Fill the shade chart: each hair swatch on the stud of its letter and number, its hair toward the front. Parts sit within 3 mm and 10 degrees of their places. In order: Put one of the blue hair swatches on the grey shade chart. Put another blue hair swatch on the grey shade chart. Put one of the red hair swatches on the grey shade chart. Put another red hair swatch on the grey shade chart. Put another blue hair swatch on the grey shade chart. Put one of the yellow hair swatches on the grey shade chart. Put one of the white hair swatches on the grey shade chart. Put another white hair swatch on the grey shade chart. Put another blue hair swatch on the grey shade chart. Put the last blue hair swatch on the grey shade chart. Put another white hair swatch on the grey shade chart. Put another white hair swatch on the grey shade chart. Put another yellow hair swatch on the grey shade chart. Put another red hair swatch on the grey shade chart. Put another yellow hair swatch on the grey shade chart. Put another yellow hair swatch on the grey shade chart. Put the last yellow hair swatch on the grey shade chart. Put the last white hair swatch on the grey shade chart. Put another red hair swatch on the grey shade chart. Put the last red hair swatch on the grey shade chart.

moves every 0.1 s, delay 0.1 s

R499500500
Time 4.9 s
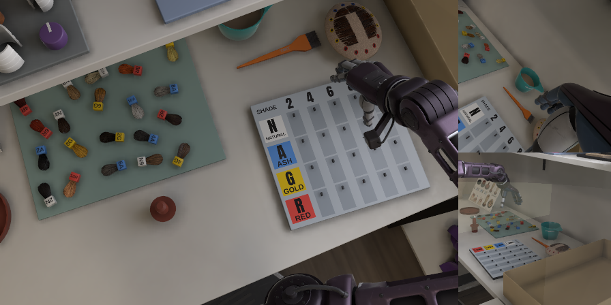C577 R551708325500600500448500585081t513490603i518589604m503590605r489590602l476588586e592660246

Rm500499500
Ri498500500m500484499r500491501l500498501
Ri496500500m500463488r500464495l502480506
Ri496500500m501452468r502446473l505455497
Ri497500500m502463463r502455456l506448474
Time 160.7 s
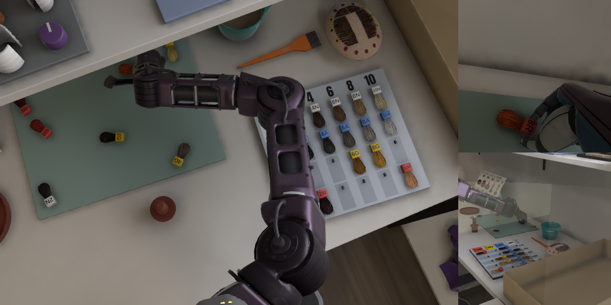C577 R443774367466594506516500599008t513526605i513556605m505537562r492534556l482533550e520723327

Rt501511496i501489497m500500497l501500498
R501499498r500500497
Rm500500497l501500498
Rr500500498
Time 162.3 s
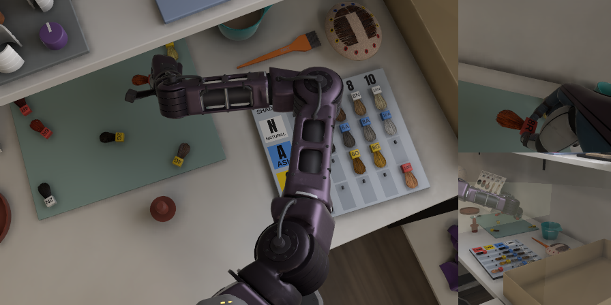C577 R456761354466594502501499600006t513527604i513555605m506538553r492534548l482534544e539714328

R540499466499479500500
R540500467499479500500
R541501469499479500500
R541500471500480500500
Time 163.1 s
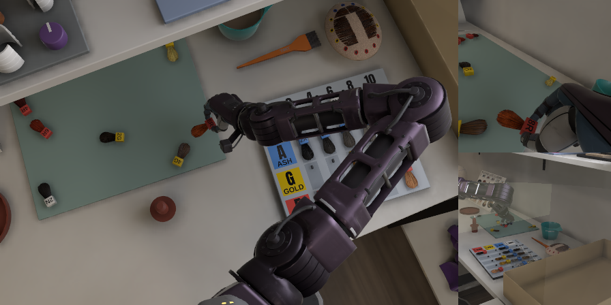C577 R489761329470594484448498585006t513527604i513555605m506538553r491535547l482535543e573687312

R544500477500479500500
R545501479500480500500
R545501480500480500500
R546501482499479500500
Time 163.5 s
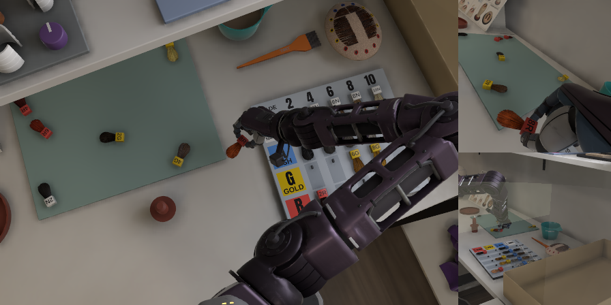C577 R507761320475594477426497568006t513527604i513555605m506538553r491535547l482535543e580674300

R546500483499479499500
R548501484499479499500
R547500486500480500500
R548500488500480500500
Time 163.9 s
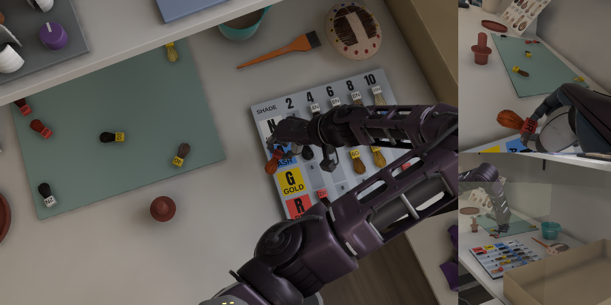C577 R526761312483594471410497544006t513527604i513555605m506538553r491535547l482535543e582666293

R549500489500480500500
R549501490499479499500
R550501491499479499500
R550501492499479499500
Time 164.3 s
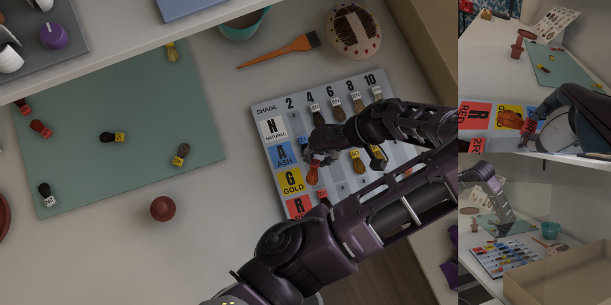C577 R545761308490594467402496518006t513527604i513555605m506538553r491535547l482535543e583664290

R551500493500480500500
R552501495500480500500
R552503497499481500500
R548508498499484499500
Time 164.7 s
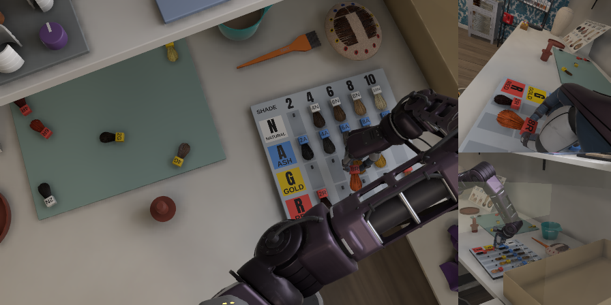C577 R566761305499594466401496491006t513527604i513555605m506538553r491535547l482535543e583666291

R540513499499489499500
R527518500500493499500
R513519500
R504513500
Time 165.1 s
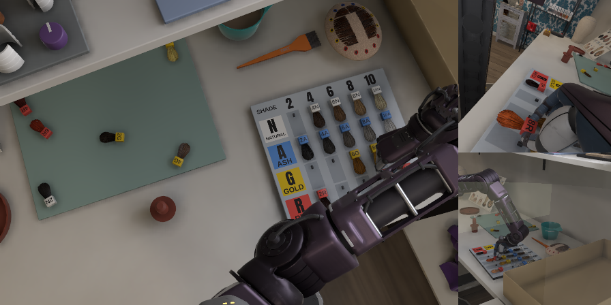C577 R583766304505594466403495475006t513527604i513555605m506538553r491535547l482535543e584673295

hold
R499501500
hold
hold
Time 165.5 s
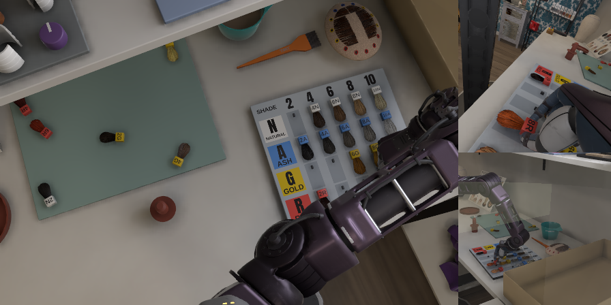C577 R584769304505594466404496474006t513527604i513555605m506538553r491535547l482535543e583676296

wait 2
R498499501
hold
R498500500
hold
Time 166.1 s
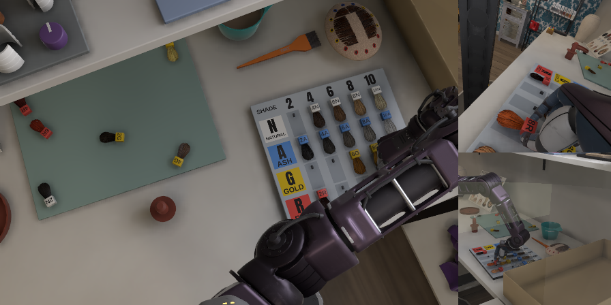C577 R584769305506594466404496474006t513527604i513555605m506538553r491535547l482535543e583676297

hold
hold
R498501500499500499500
R498502500498500498500
R498503500t500509498i502489497r500501500
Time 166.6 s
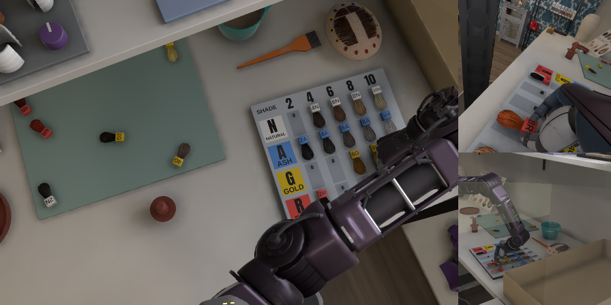C577 R584770305506594465404497474006t513527604i513555605m506538553r491535547l482535543e583676297

R499502500
R499503500
R498503500
R498504500
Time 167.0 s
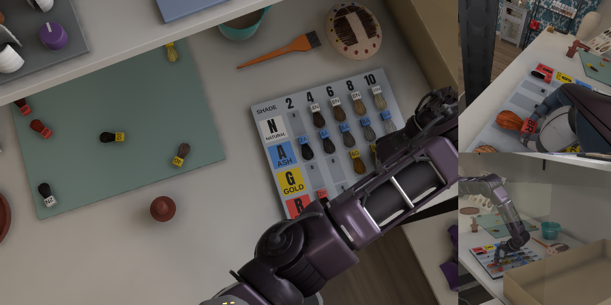C577 R584771305507593464404497474007t512527604i513554605m506538553r491536547l482535543e583677298

R499504500
R499503500t501511497i501490497
R499501499500499499500
hold
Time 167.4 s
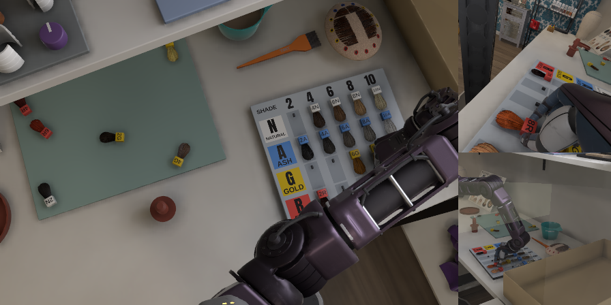C577 R584772305507593465404497474007t512527604i513554605m506538553r491536547l482535543e582678299

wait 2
Rt501505499i501495499
R499499500t500499500i500499500
Rt500498500i500502500
Rt500496500i500504500
Rt500492500i500506500m500499502r500500501l500500501
R499497500i500506500m500499505r500499504l501498502
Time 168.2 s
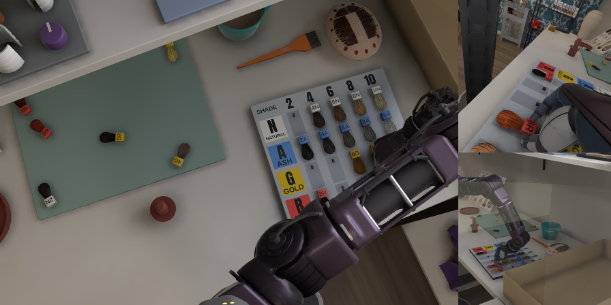C577 R584772305508593465404498473010t512525604i513557605m506538553r491536547l482535543e582678299

R499488500i500502500m500498506r500499503l500498504
R497479500m500499506r500499505l500499503
R491476504m500500505r500500503l500500502
R482477510501500501500r500500503l500501503e501486492
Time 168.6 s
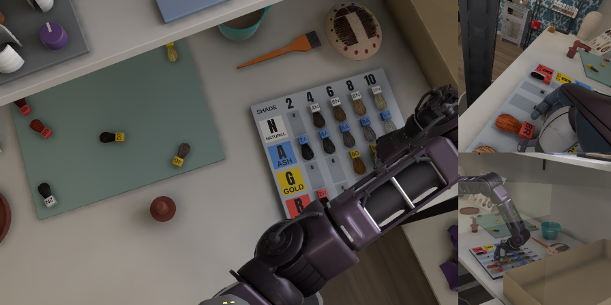C577 R584768305508593465404498473018t512518604i513561605m506536559r492535551l482533546e583675297

R470483518503500501500
R460489524505501502500r500500502
R454495528507501502500
R450498530508500502500
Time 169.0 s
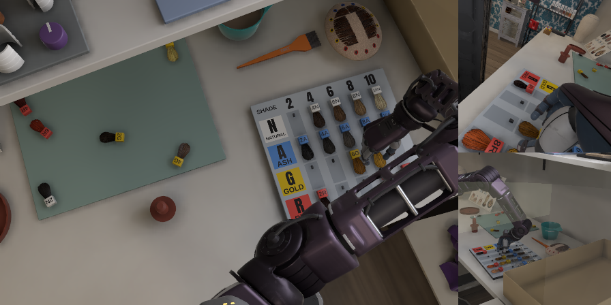C577 R573761311507595468404498473018t512517604i513561605m506536562r492535554l482534549e582669295

R449499531509500502500r500499501
R449500530509500503500
R450500530509500503500
R451500530509500503500e495514513
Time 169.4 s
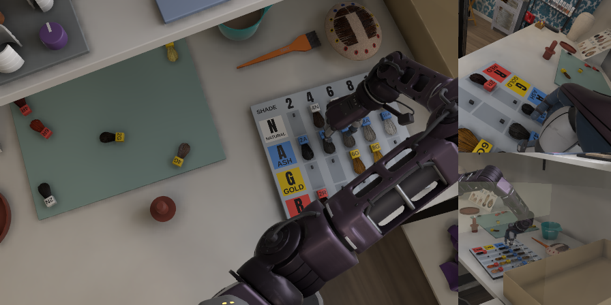C577 R553761324504598479404499473018t512517604i513561605m506536562r492534555l482534549e580670299

R450499530509501503500e495516513
R450499530510501503500
R450500530509500502500
R450500530509500502500
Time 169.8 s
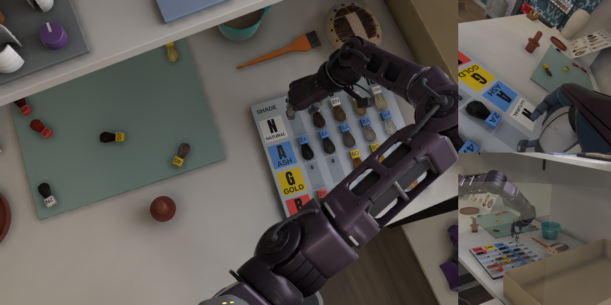C577 R534761337501600491404499473018t512517604i513561605m506536562r492534556l482534549e577675305

R450500530509500503500
R450499531510501503500
R451500530509500503500
R451500530509500502500
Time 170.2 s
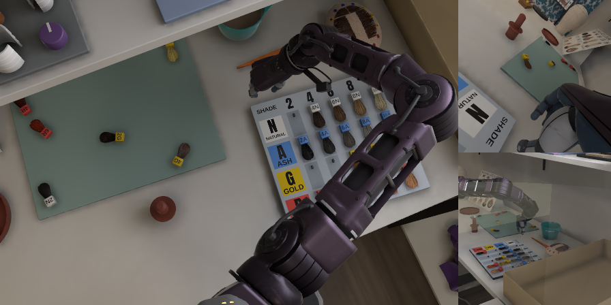C577 R514761350498600503404499472018t512517604i513561605m506536562r492534556l482534549e572685313

R450500530510500502500
R450500530510501502500
R450500530510501503500
R450500530509500503500e461532517
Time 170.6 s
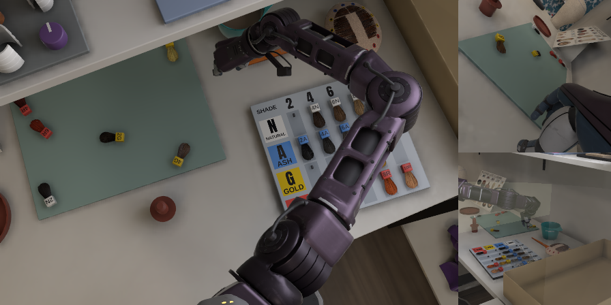C577 R494761363495599515404499472018t512517604i513561605m506536562r492534556l482534549e563700320

R451500530509500502500
R451501529509500502500
R454505527508500501500
R460510524507500501500
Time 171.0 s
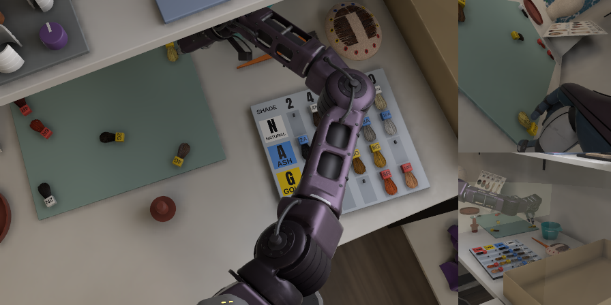C577 R474761376491596526404499473018t512517604i513561605m506536562r492534556l482534549e545712326

R471515517
R482518510503500500500
R492513504
hold
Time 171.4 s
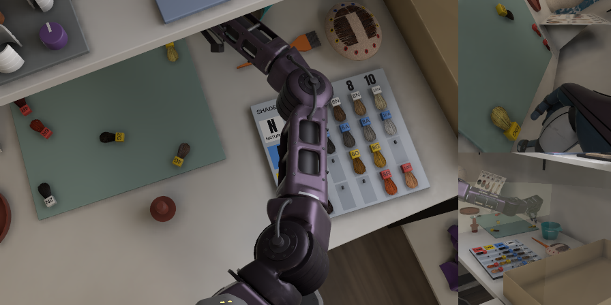C577 R461767383490594531404499473018t512517604i513561605m506536562r492534556l482534549e530718328

hold
hold
hold
hold
hold
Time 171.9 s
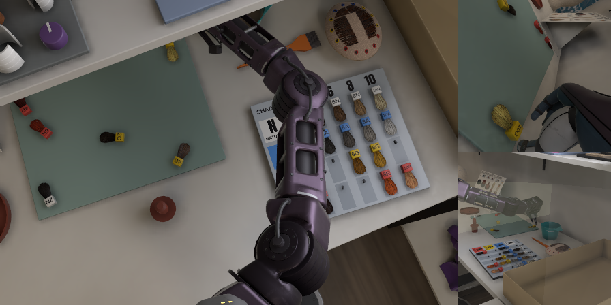C577 R461768384490594532404500473018t512517604i513561605m506536562r492534556l482534549e529718328

R501498499
hold
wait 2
R500505498
R500511498501500500500
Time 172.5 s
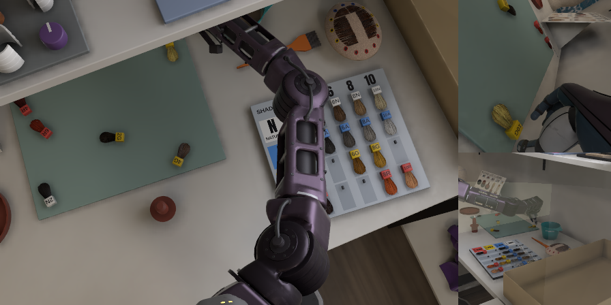C577 R461768384490594533404500473018t512517604i513561605m506536562r492534556l482534549e529718328

R500513499
R500511499t501505500i500496500l501499501
R500509499
R500506499
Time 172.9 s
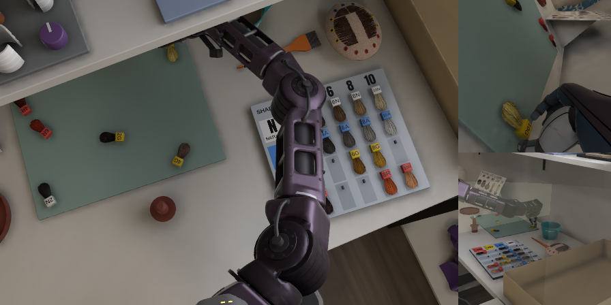C577 R461773384490594533404500473016t512519604i513559605m506536562r492534556l482533550e528720328

Rt500504500i500496500
Rt500504500
Rt500504500i500496500
Rt500504500i500496500
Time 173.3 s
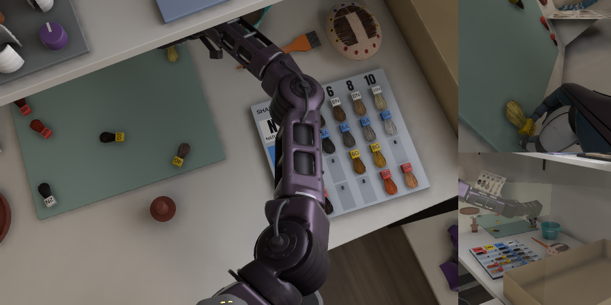C577 R461774384490594533404500473009t513524605i513555605m506536562r492534556l482533550e527721327

Rt500502499i500498499
Rt501506498i501494498m500500499r500500498l500500499
Rt501511497i502490497m500500497l500500498
R500494498t501512497r500500497
R500484498i501490497m500500497l501500498
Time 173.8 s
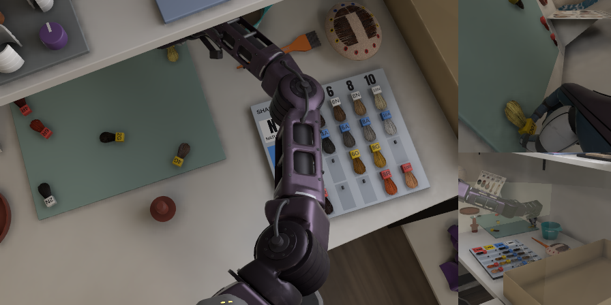C577 R461774384490594533404500473007t513525604i513554605m506537561r492534554l482533549e527721327

R504475494i501489497m500500497r500500498l501500498
R511473487r500500498
R521477476m500500497r500500498l500500498
R530482466
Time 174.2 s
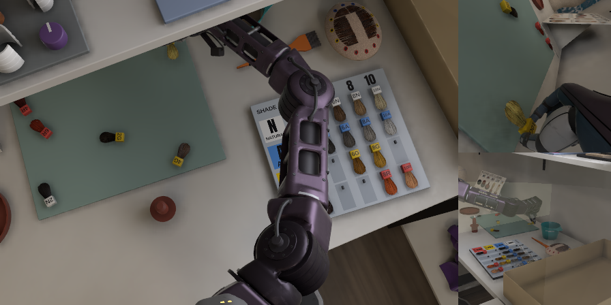C577 R462766382491594533404500473006t513526604i513554605m506537557r492533552l483533547e533717328

R537488459m500500497r500500498l500500498
R541494456
R544498457
R545499458m500501499r500501498l500501499
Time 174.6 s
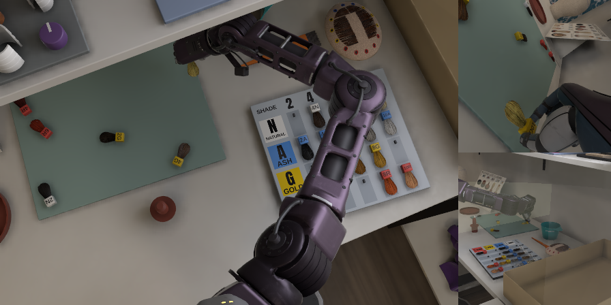C577 R476761367491594534404500473006t513526604i513554605m506537554r492533550l482533545e555708323

R547500460499499500500
R548500462
R549500465
R550500467
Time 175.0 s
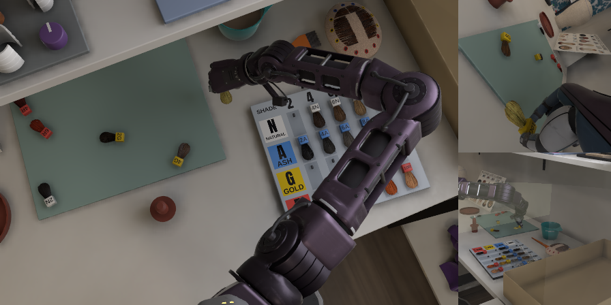C577 R495761351490594534404500472007t513526604i513554605m506538553r492534548l482534544e570687314

R552500470e529481464
R554500471m500500499r500501499l500501499e532491458
R554500473500499500500
R555501475
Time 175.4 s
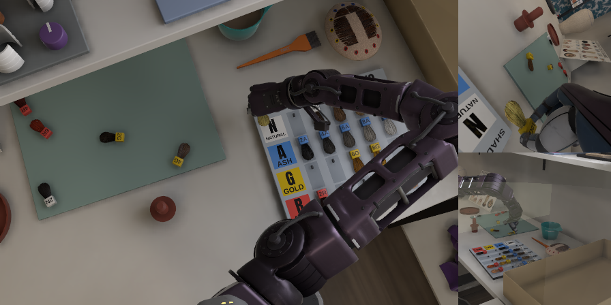C577 R516761339490594534404500472007t513526604i513554605m506538553r492534548l482534544e581677300

R555501478
R556501480r499501499
R558500483e517506455
R558500486e513507460
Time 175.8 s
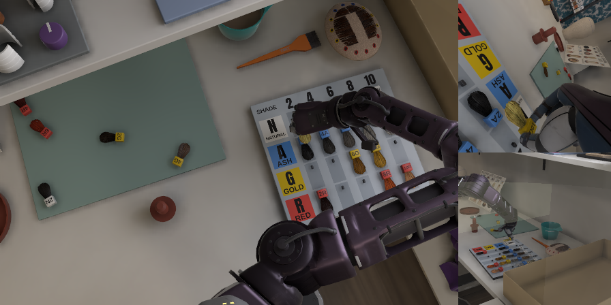C577 R539761329490593534404500472007t513526604i513554605m506538552r492535547l482535543e591676281

R559500488500499500500
R559500490
R559501493
R559501495
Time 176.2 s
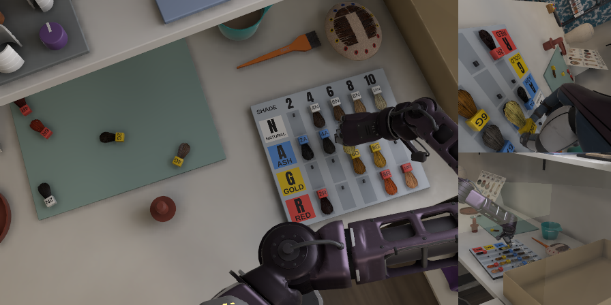C577 R562761324488593534404499471007t513526604i513554605m506538552r491536547l482535543e595679266

R556504497
R551509498
R537515500
R522519501e501522510
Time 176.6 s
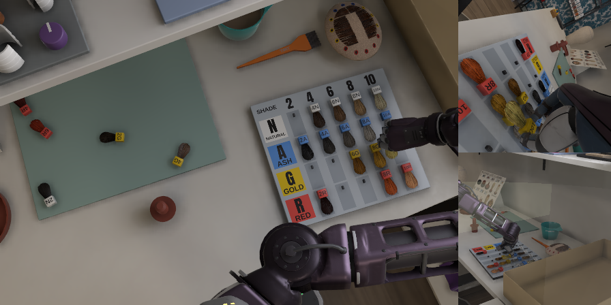C577 R585763322488593534404498471007t513526604i513554605m506538552r491536547l482535543e596684264

R509517502e500516508
Re500509504
R499502500
hold
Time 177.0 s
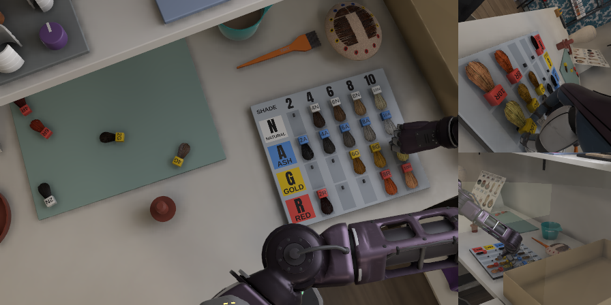C577 R591769322488593534404499471007t513526604i513554605m506538552r491536547l482535543e597690267

hold
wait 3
R498500501
hold
hold
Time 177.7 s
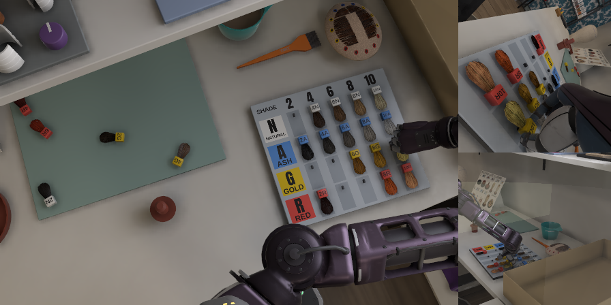C577 R591769322489593534404499471007t513526604i513554605m506538552r491536547l482535543e597690266

hold
R499500500498500500500
R499501501497500500500
R499502501497500500500
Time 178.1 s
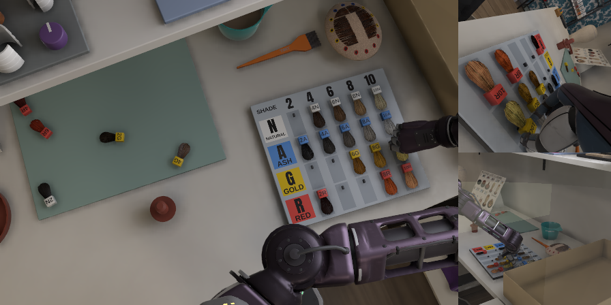C577 R591770322489594532404499471007t513526604i513554605m506538552r491536547l482535543e596691267

R499502500498500500500
R498503500
R498503500
R499504500
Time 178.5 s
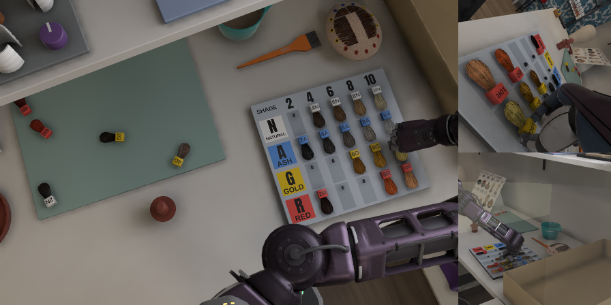C577 R591771323488595530404498471007t513526604i513554605m506538552r491536547l482535543e596691269

R499504499
R499503499
hold
R499500500
hold
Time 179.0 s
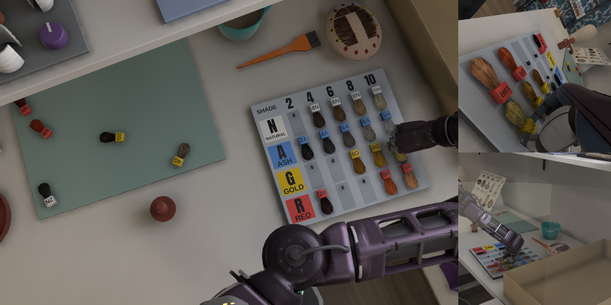C577 R591772322489595530404498471007t513526604i513554605m506538552r491536547l482535543e596692269

hold
Rt501505499i501494499
R499499500t499500500i500499500
Rt500498500i500502500
Rt500496500i500504500
R498499500t500493500i500507500m500499502r500500501l500500501
R498497500t501493500m500499506r500498505l501498503
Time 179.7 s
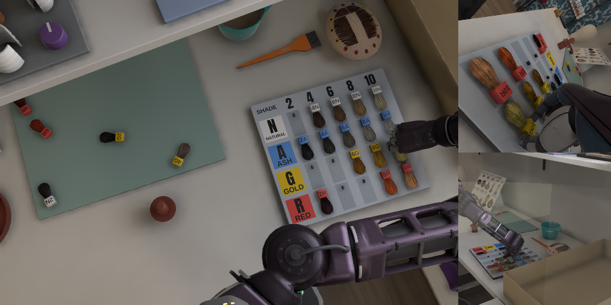C577 R591772322489595530404498471011t512523604i513557605m506538552r491536547l482535543e596692269

R499489500t500495500i499503500m500499507r500499504l500499503
R498480500t500498500m500500507r500498504l501498504
R490475500499501500500r500500504l500499504
R480475501499502500500m499500503
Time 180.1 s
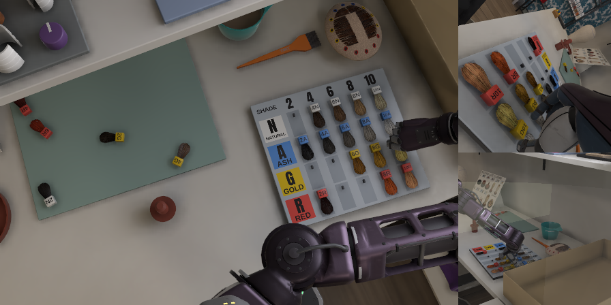C577 R591767323489595530404498471019t513517605i512561605m506536560r491534551l482533547e596689269

R466478502498506500500r500501503l500500502
R454483503496509500500r500500502l500500501
R446487503495512500500e496478500
R443490504495513500500l501500501e495480504
